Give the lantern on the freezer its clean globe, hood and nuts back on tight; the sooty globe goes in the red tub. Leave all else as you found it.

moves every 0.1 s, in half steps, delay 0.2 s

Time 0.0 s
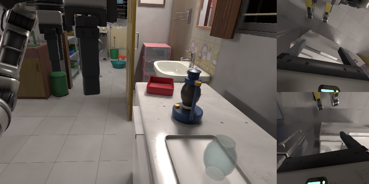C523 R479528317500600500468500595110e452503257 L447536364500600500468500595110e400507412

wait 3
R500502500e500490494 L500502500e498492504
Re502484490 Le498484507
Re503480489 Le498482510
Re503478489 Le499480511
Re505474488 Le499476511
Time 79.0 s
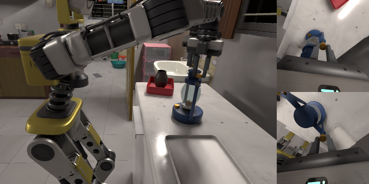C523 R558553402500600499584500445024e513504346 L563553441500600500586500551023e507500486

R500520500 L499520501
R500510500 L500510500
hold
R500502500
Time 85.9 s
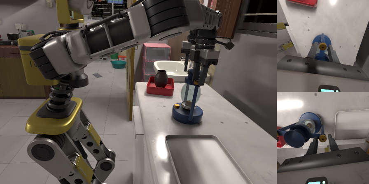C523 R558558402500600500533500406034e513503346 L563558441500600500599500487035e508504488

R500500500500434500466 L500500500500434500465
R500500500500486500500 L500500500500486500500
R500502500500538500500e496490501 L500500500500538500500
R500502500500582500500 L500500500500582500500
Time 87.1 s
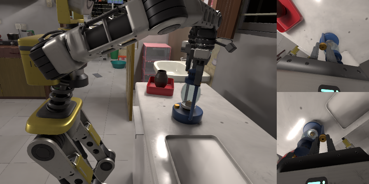C523 R558558402500600500445500417022e512500347 L563559441500600500550500413023e509507489

R500500500501622501500 L500500500500622500500
R500500500500622500500 L500500500500622500500
R500500500500618500500 L500500500500618500500
R500500500500598500500 L500500500500598500500
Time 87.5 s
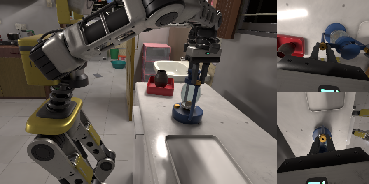C523 R558558402500600500400500502022e509495350 L563559441500600500454500411023e510510489

R500500500500572500500 L500500500500572500500
R500500500500538500500 L500500500500538500500
L500500500500514500500
R500500500500502500500
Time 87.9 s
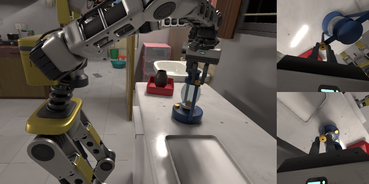C523 R558558402500600500415500553022e508492351 L563559441500600500415500448023e510511490

hold
hold
R500500500500474500512 L500500500500474500511
R500500500500446500500 L500500500500446500500
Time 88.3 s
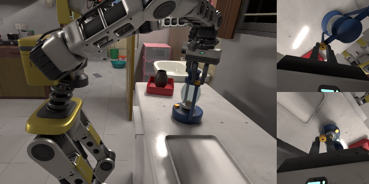C523 R558558402500600500416500554022e508492351 L563559441500600500414500449023e510511490

R500500500500416500500 L500500500500414500500
R500500500500392500500e508516491 L500500500500392500500
R500500500500380500500 L500500500500382500500
R499500499500378500500 L500498500500378500500
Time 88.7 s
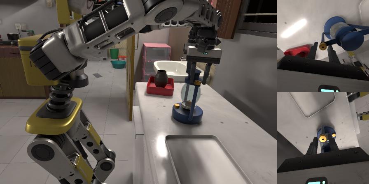C523 R558558402500600500401500511034e509494350 L563559441500600500447500415034e510511490

R501500499500378500500 L500498500500378500500e496482496
R500502500500378500500 L500500500500378500500
R500502500500378500500 L500500500500378500500
R500500500500378500500 L500500500500378500500
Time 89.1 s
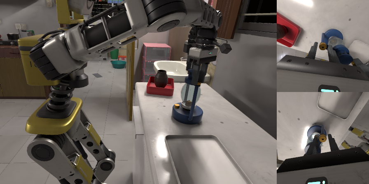C523 R558558402500600500429500429034e511498348 L563558441500600500532500405034e509508489

R500500500500378500500e504512496 L500500500500378500500
R500500500501378499500 L500500500500378500500
R500500500501378499500 L500500500500378500500
R500500500500382500500 L500500500500382500500
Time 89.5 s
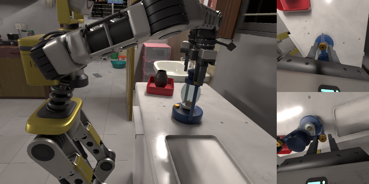C523 R558558402500600500511500401034e513502346 L563558441500600500594500466034e508505489

R500500500500404500500 L500500500499402501500
R500500500500434500466 L500500500499434501465
R500500500500486500500 L500500500500486500500
R500500500500538500500 L500500500501538499500
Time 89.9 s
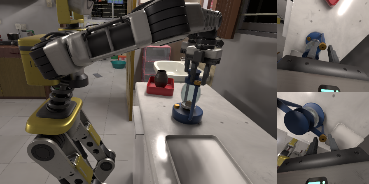C523 R558558402500600500577500436029e514505345 L563559441500600500591500541034e508503488

R500500500500582500500e496484504 L500500500500582500500
R500500500500608500500 L500500500500608500500
R500500500500620500500 L500500500500620500500
R500500500500622500500 L500500500500622500500
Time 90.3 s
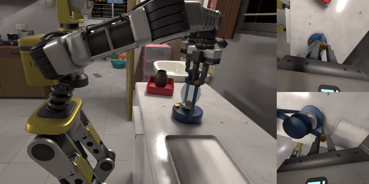C523 R558558402500600500551500414023e513505345 L563559441500600500600500507024e508504488

R500500500500622500500 L500500500500622500500
R500500500500622500500e492478509 L500500500500622500500e501506501
R500500500500622500500 L500500500500622500500
R500500500500622500500 L500500500500622500500
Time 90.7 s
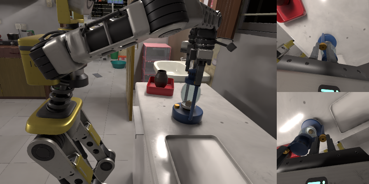C523 R558558402500600500465500406023e512501346 L563559441499600500568500427024e509507489

R500500500501622501500 L500500500500622500500
R500500500501622501500 L500500500500622500500
R500500500500622500500e489476515 L500500500500622500500
R500500500499618501500 L499500501500618500500
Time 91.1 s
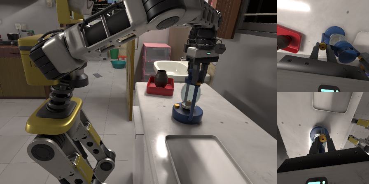C523 R558558402500600500405500469023e511497348 L563559441500600500486500401024e510509489

R500500500499598501500 L499500501500598500500
R500500500500568500511 L500500500500568500510
R499500499500514500500 L500500500500514500500
R499500499500462500500 L500500500500462500500
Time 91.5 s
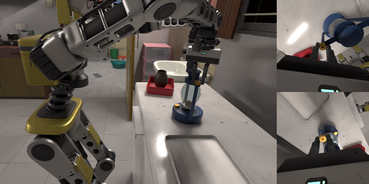C523 R558558402500600500410500544025e509493351 L563559441500600500421500439026e510511489

R500500500500418500500 L500500500500418500500
R500502500500390500500 L500500500500392500500
R500500500500380500500 L500500500500380500500e495482497
R501500499500378500500 L500500500500378500500
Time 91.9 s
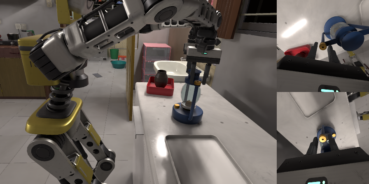C523 R558558402500600500400500500034e510495349 L563559441500600500456500410034e510510489

R500500500500378500500 L500498500500378500500
R500500500500378500500 L500500500500378500500
R500500500500378500500e506514495 L500500500500378500500
R500500500500378500500 L500500500500378500500
